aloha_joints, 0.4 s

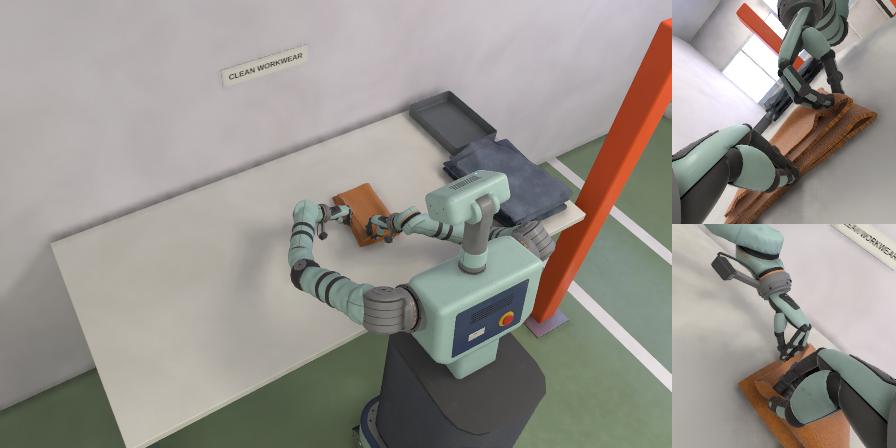R joints 44 23 -43 114 43 -101 89, 493 -7 33, 11 19 -98, 98 14 13, 3, tips 14 34 102, 17 49 104, 3 50 104. L joints 68 31 -55 54 143 -66 -62, 595 26 16, 2 -41 -91, -3 91 -41, 0, tips 10 -39 104, 17 -39 104, 3 -40 105. Torso joints 212. Base. Camera -558 770 1554, 57 -34 -75, -49 -87 3
[1.187, 0.544, -0.957, 0.942, 2.498, -1.153, -1.077, 0.00, 0.010, -0.039, 0.104, 0.017, -0.039, 0.104, 0.003, -0.040, 0.105, 0.770, 0.395, -0.748, 1.988, 0.748, -1.769, 1.551, 0.04, 0.014, 0.034, 0.102, 0.017, 0.049, 0.104, 0.003, 0.050, 0.104, 0.212, 0.000, 0.000, 0.000]

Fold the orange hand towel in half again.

[1.188, 0.544, -0.957, 0.942, 2.498, -1.154, -1.075, 0.00, 0.015, -0.056, 0.096, 0.016, -0.028, 0.100, 0.004, -0.034, 0.102, 0.771, 0.390, -0.750, 1.987, 0.745, -1.772, 1.554, 0.00, 0.015, 0.046, 0.097, 0.017, 0.039, 0.100, 0.003, 0.046, 0.102, 0.212, 0.000, 0.000, 0.000]
